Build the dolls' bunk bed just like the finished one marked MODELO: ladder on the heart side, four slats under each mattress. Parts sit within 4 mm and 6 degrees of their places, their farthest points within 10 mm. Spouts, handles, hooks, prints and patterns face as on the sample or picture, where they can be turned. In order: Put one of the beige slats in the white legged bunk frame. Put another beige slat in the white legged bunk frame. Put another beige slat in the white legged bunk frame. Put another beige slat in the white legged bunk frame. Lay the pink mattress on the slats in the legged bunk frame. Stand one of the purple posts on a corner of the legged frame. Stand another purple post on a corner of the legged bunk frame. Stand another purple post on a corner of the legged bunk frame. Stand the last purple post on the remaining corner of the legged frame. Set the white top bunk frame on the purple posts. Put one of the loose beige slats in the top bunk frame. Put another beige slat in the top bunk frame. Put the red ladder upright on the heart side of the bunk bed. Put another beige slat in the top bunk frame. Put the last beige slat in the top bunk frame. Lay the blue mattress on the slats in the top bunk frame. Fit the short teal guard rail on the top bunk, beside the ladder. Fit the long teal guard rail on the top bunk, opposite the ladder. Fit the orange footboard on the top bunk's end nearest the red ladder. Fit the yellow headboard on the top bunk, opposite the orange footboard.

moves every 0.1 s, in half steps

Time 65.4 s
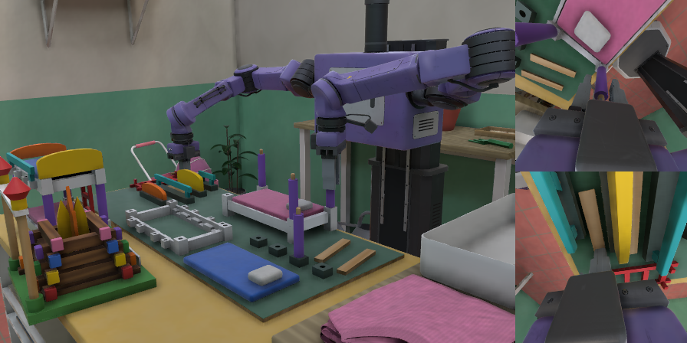C515 R440609638500600500422500438000e493531698 L543585527500600500537500593036e606511476

R483510526502502500500 L496496501
R488510519 L496476501
R492508512 L498452500
R495500507 L498418500
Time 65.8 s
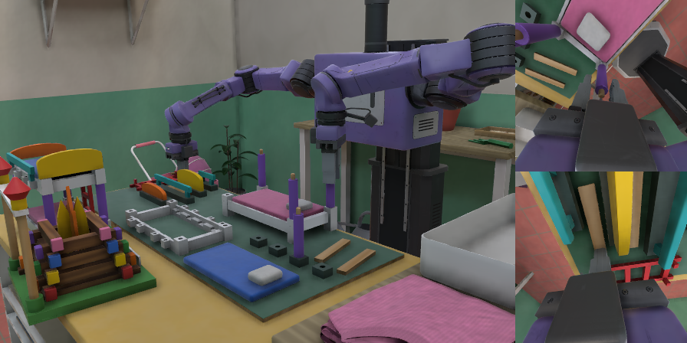C515 R438609640500600500421500439000e494532699 L543580527500600500537500593036e607510477

R497492505500500500500 L492398491e522460510
R498486502 L475404458
R502482498500500500535 L458428417500500500504
R503486495 L443460383
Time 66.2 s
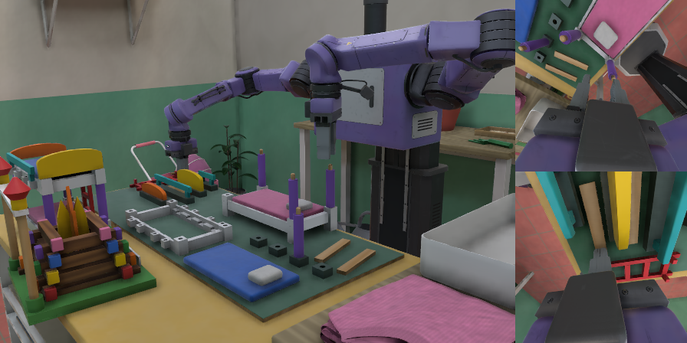C515 R438607641500600500421500439015e495533699 L538564518500600500537500593040e611504478

L436486368e496520493
R500498498 L434508367
L434524369
L437542372498502500500
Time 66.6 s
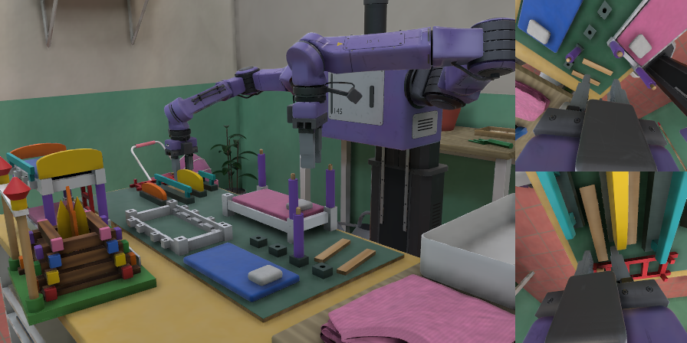C515 R438607640500600500421500439035e495533699 L526565496501600501537499593040e609508477

L443558383e460542494
L457568411
L472570443
L486550472
